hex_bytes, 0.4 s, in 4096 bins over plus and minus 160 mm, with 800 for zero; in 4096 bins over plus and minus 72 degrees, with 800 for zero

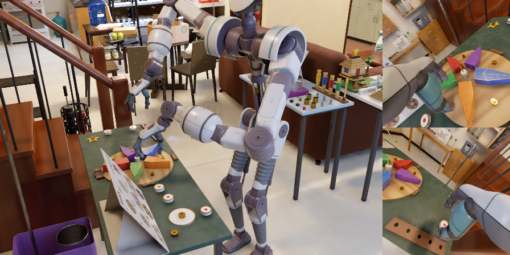R -332 854 2062, 0 100 -1, -89 0 -46, 66, tips 21 15 154, 30 101 155, 6 101 154. L -228 901 1611, 0 100 2, 99 0 16, 66, tips 21 -15 153, 30 -101 155, 6 -101 155. Camera 1819, -1 43 90, 100 3 0

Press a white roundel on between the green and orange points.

7FF8018008008008007188008008008008008008008008002A78669308017FB49F70A800800800800800800800800800
